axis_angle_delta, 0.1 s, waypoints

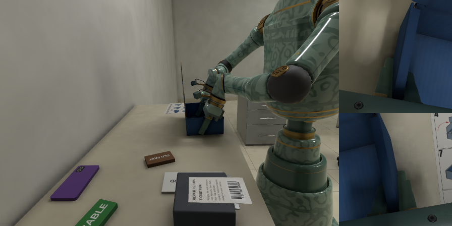R 449 -122 22, 44 -2 -90, -2 -100 1, 9. L 459 108 21, 44 -1 -90, -3 -100 -1, 9. Base. Camera 549 873 349, 5 -95 -30, -100 -2 -7

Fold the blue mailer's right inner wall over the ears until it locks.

right position: 2.6 0.3 0.7; rotation: 0.29 0.88 0.38 0.9; gripper: 0.7
left position: 2.7 0.3 0.8; rotation: -0.62 -0.76 0.20 1.0; gripper: 0.4
base: 0.0 0.0 0.0
